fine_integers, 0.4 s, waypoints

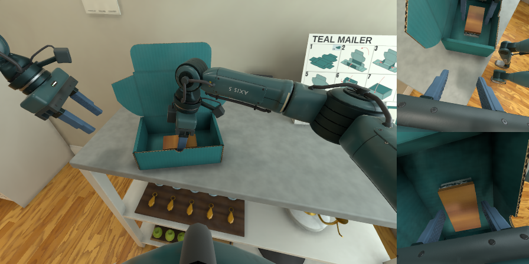R 482 55 38, -2 20 -98, -99 -11 0, 71. L 461 269 135, 14 -48 -87, -99 -10 -10, 56. Base. Head 0 42. Camera 113 0 404, 74 0 -67, 0 -100 0
48173,5464,3775,-22311,19982,2232,7084,46103,26878,13487,20510,-19032,6426,5575,0,0,0,-16,7329

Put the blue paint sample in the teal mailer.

48237,5432,4232,-22267,19954,2223,7973,46085,26875,13537,20509,-19034,6434,5575,-9,3,-1,-37,7317
